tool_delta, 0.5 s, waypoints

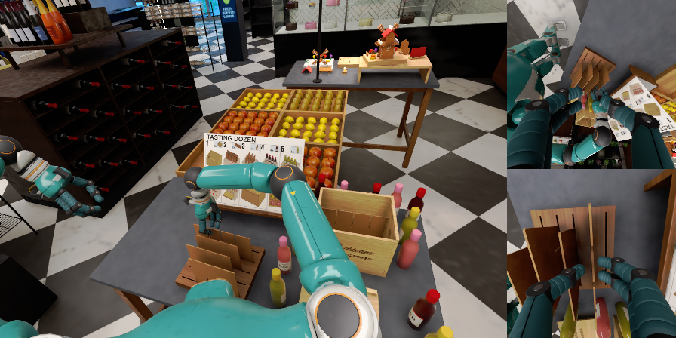R -230 722 603, 1 100 0, 37 0 93, 17, tips 0 -18 145, 12 17 146, -12 17 146. L -503 475 514, 49 87 7, -12 -1 99, 26, tips 0 22 146, 12 -21 147, -12 -21 147. Base. Camera 902, -7 61 79, 99 11 0

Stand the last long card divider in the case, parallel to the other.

R500500510500500500497t500503500i500497500m500497500 L500500500500500500501t500500500i500500500m500500500 B500500500
